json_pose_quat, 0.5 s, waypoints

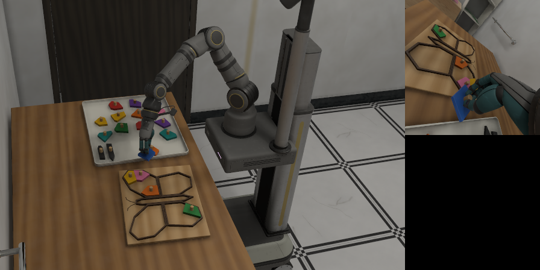R 482 156 880, 0 -1 -100, 58 82 -1, 4, tips 13 32 104, 21 51 105, 5 47 105. Base. Camera 794 1642 2053, -27 -76 -59, -96 29 6
{"arm": {"position": [0.482, 0.156, 0.880], "rotation": [0.000, 0.304, 0.953, -0.004], "gripper": 0.004, "thumb": [0.013, 0.032, 0.104], "index": [0.021, 0.051, 0.105], "middle": [0.005, 0.047, 0.105]}, "base": [0.000, 0.000, 0.000]}

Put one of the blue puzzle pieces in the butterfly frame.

{"arm": {"position": [0.444, 0.286, 0.880], "rotation": [-0.001, -0.057, 0.998, 0.000], "gripper": 0.000, "thumb": [0.013, 0.038, 0.102], "index": [0.019, 0.046, 0.104], "middle": [0.005, 0.045, 0.104]}}
